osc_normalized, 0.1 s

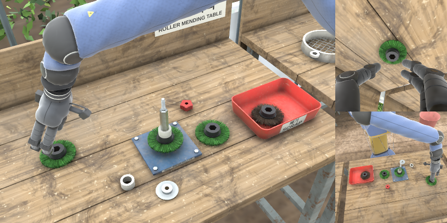R 955 145 82, 35 15 -93, -52 85 -6, 53, tips 0 -38 176, 15 37 178, -15 37 178. Base. Camera 245 347 746, 56 -49 -67, -68 -73 -4

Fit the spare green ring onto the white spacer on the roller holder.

[0.006, -0.003, -0.031, -0.041, 0.095, 0.007, 0.40, 0.000, 0.007, -0.001, 0.000, -0.011, -0.002, 0.000, -0.010, -0.002, 0.000, 0.000, 0.000]
